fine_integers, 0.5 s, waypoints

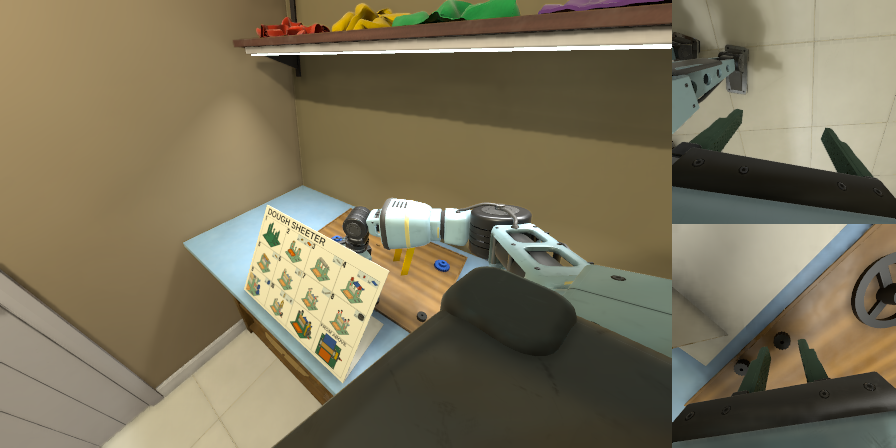R 479 -378 877, 0 1 -100, 97 -24 0, 39. L 14 324 417, -1 0 -100, 2 100 0, 110. Base. Camera 106 -49 1443, 67 -46 -59, -57 -82 0
47908,-37750,87722,-24656,-19365,-57,3930,1389,32356,41710,-268,-31328,73,11000,0,0,0

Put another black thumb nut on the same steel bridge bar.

47720,-37683,84465,-24592,-19488,73,3930,1382,32347,41710,-268,-31327,74,11000,9,6,-1
